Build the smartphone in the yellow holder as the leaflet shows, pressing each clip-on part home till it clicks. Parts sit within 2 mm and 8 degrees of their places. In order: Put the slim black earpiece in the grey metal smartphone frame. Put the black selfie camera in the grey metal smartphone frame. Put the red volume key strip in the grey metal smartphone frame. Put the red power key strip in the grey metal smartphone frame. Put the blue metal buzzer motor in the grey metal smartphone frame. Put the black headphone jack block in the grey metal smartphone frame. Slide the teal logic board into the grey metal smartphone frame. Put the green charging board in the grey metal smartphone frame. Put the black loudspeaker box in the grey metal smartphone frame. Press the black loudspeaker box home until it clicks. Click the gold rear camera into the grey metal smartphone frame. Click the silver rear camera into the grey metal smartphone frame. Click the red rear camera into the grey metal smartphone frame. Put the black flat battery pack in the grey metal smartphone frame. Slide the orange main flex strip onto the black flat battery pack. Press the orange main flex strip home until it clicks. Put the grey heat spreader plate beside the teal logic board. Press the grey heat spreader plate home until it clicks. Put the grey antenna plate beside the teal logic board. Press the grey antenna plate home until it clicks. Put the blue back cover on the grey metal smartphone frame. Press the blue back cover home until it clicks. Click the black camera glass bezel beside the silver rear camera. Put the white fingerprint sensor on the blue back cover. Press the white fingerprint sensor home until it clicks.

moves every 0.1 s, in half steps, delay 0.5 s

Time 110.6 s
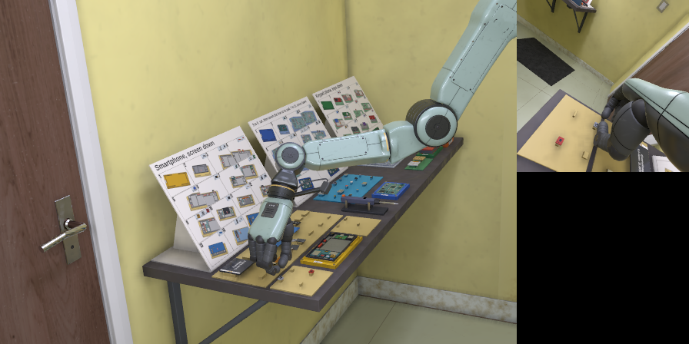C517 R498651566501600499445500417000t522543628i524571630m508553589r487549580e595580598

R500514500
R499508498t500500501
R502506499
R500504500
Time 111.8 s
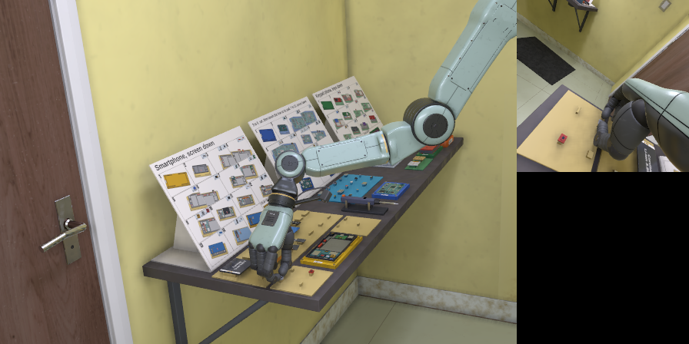C517 R498656566501600499445500416000t522542629i524571630m508553589r487549580e593579598

Rt500504497i500496497m500500498r500500497
Rm500500496r500500496
Ri501495498
Rm500500496r500500497
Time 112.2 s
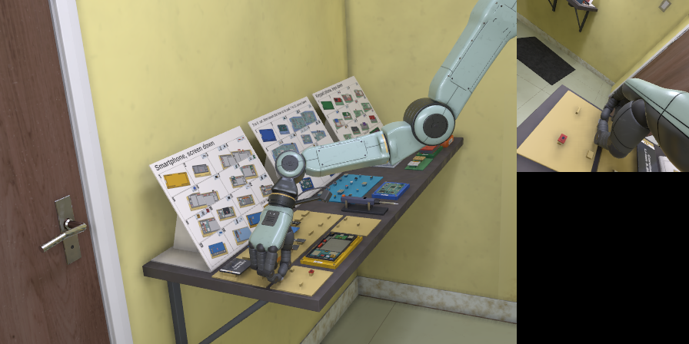C517 R498656566500600499445500416000t522545630i525568632m508553589r487549580e593579598

Rm500500496r500500497
hold
Rt501504498i501497498m500500498r500500498
Rt500501499i500499499m500500501r500500501
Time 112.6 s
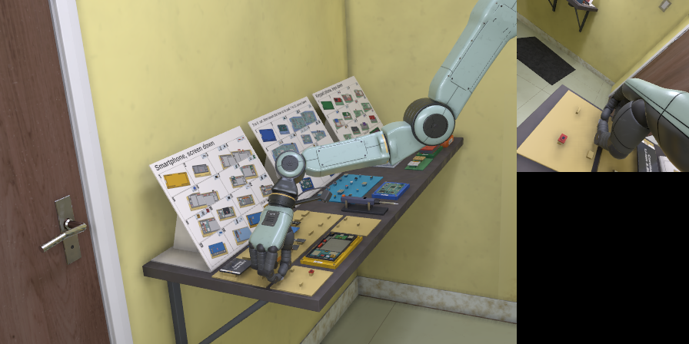C517 R498656566500600499445500416000t522545629i524568631m508553586r487549576e593579598

Rt500499500i500501500m500500502
hold
Rt500498500i500501500
Rt500498500i500503500m500500503r500500503
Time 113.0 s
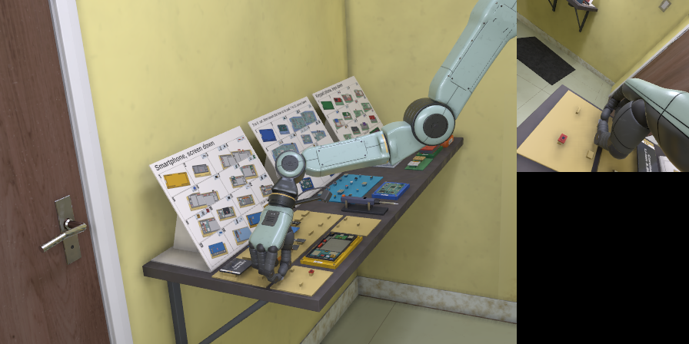C517 R498656566500600499445500416000t522545629i525568631m508553582r487549573e593579598

Ri500502500m500500504r500500504
Rm500500504r500500504
Rm499500503
hold
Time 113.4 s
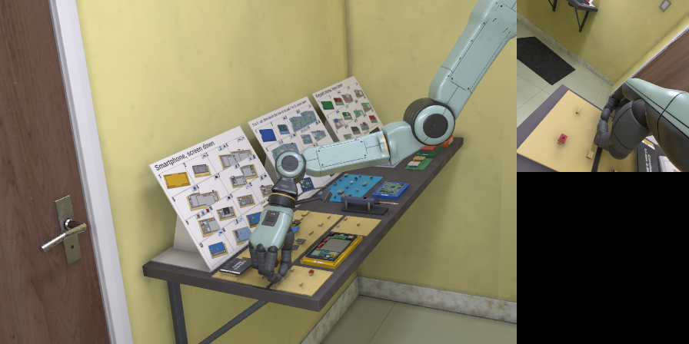C517 R498656566500600499445500416000t522544629i525569631m508553583r487549574e593579598

R500498500t500502499i500497499m500500502r500500501
Rt500505500i500494500
Rt500505500i500494500
Rt500504500i501495500
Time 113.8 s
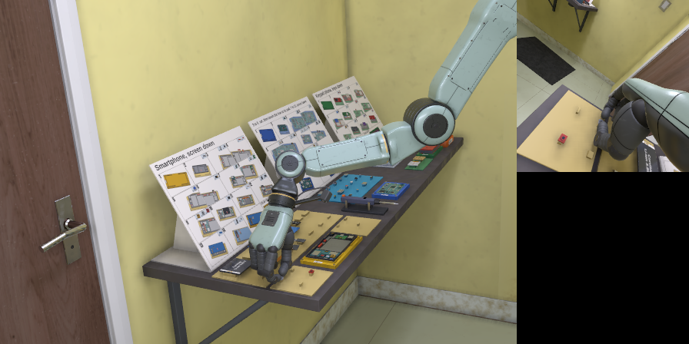C517 R498656566500600499445500416000t522542629i525571631m508553588r487549579e593579598

Rt500500499i500499499
Rt500502498i500497498m500500498r500500498
Rt501503497i501496497m500499496r500500496
hold
Rt501504498m500500496r500500496
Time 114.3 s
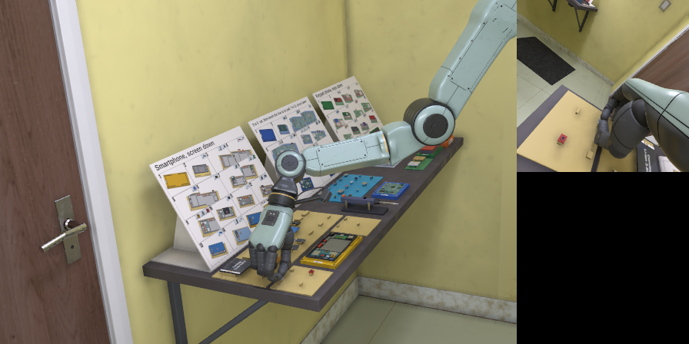C517 R498656566500600499445500416000t522546629i525566631m508553590r487549580e593579598

R501498502m500500496r500500497
R502492501m500500496r500500497
R506486505m500500496r500501497
R519482513502502499500
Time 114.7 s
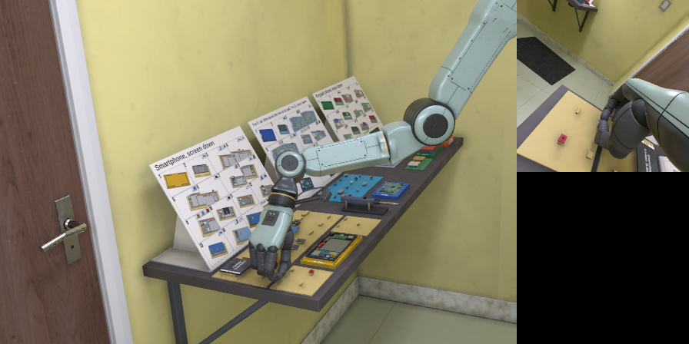C517 R498656566501600499445500416000t522546629i525565631m508553588r487549578e593579598

R533482526502504499500m500500496r500501497
R547486538500506500500
R558492547500506500500m500501498r500501498
R564496554500506500500
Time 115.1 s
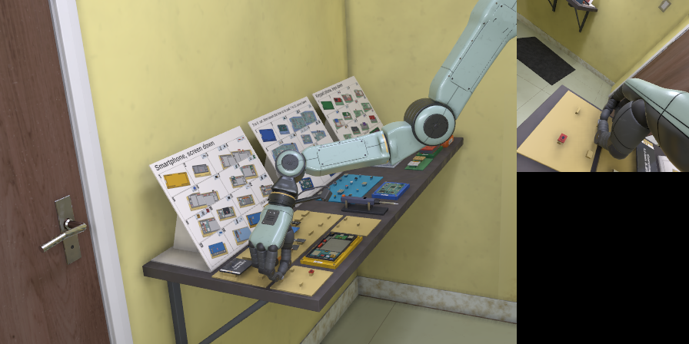C517 R498655566500600499445500416000t522546628i525565631m508552583r487549573e594579598

R567498555499508498500
R563502550499508498500
R555504546499506498500
R545506539499506498500
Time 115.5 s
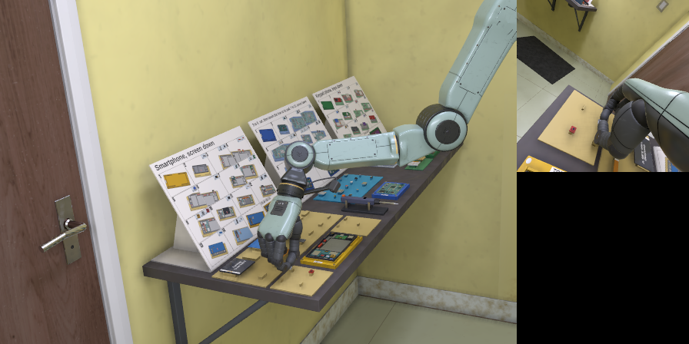C517 R505651571500600500443500418000t522546628i525565631m508552578r487550570e603584599

R536508529
R525510520502502499500
R514508512502502499500
hold
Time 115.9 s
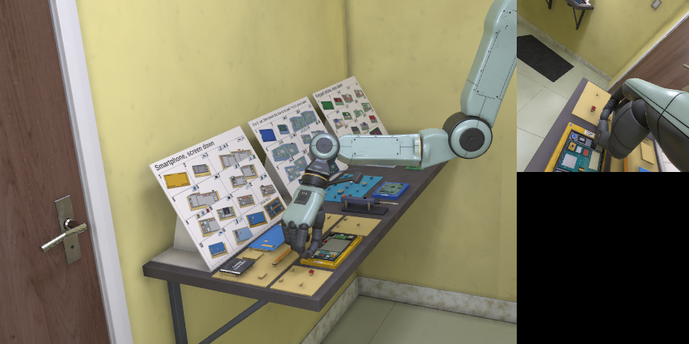C517 R519651582500600500439499421000t522546628i525565631m508553577r487551569e619591602

R501500502
R500500500
hold
hold
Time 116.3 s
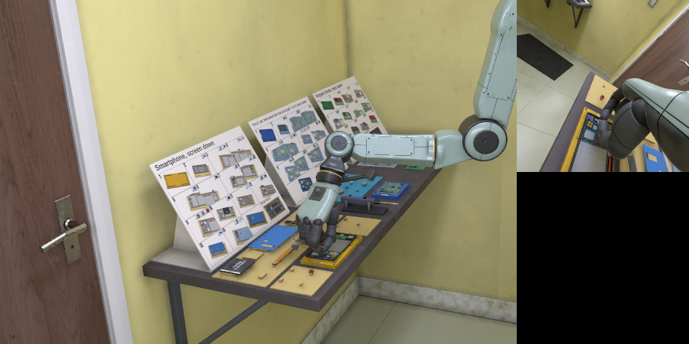C517 R527652589500600499436499423000t522546628i525565631m508553577r487551569e627593603

R500504500500504500500
R498510501500506500500
R501510502500506500500
R501506502500506500500
R500504500
